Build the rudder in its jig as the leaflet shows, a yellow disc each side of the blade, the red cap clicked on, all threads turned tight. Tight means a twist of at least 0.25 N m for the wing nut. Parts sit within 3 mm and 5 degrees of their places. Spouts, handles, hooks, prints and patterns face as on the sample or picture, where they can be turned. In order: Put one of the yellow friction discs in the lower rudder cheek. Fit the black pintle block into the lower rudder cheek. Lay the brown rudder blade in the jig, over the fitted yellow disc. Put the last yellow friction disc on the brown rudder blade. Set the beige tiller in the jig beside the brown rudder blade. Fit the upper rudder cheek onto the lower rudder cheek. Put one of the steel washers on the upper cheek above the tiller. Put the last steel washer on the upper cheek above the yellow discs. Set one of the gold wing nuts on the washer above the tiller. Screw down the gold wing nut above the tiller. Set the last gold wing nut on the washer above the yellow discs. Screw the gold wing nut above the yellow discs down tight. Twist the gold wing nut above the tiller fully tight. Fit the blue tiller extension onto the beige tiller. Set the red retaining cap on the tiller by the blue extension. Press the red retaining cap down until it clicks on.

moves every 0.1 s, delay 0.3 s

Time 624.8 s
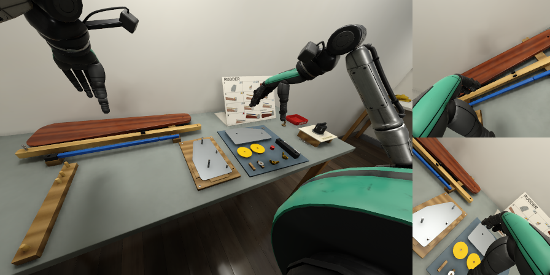C536 R551546353500600500443500582096t515488623i521606624m504606625r487607622l472604602e608555289 L432540336500600500558500419096t515512623i521394624m504394625r487393622l472396602e409525246 E465530

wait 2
Ri501500500r500489501l500498501
Ri502500500m501500500r500458494l502476507
Ri502500500m502500500r502437467l506446496
Rm502500500r503451448l507440468
Rl505463455
Rl501490465
Rl500500486
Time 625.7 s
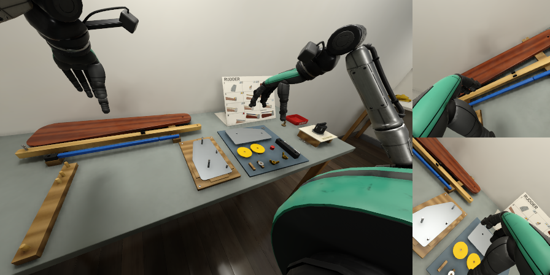C536 R551546353500600500443500582096t515488623i523605624m505606625r488561613l474575609e608555289 L432540336500600500558500419096t515512623i521394624m504394625r487393622l472396602e409525246 E465530

Ri500498501r500500495l500501494
R500504501500499500500t500505501i500492501m500495500
R500511504500496500500
R500522508500492500500t500504501m500495500
